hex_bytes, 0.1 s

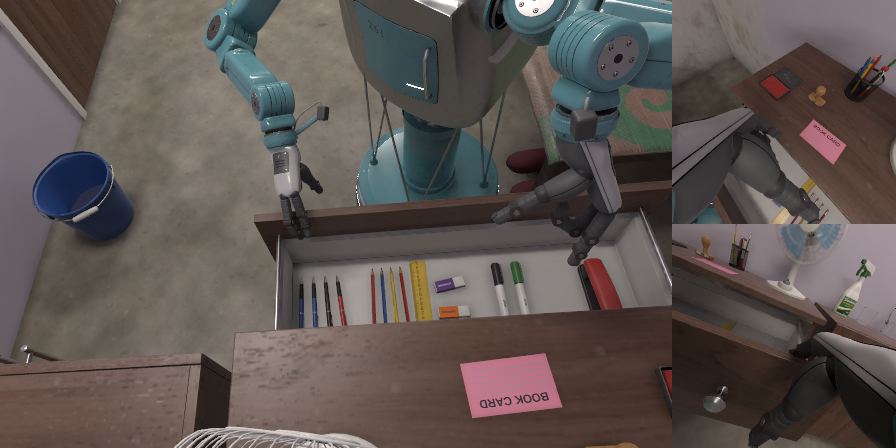R -133 787 472, 31 92 -24, -19 -19 -96, 96, tips 15 -12 123, 21 105 124, 4 107 125. L 198 536 264, -56 75 -34, -82 -49 29, 72, tips 15 12 123, 16 -105 124, 6 -44 74. Camera 930, -9 87 48, 99 11 0

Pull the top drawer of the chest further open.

80080080080080080015180080080080080080080080080075D8278EA7B074076C40B800800800800800800800800800
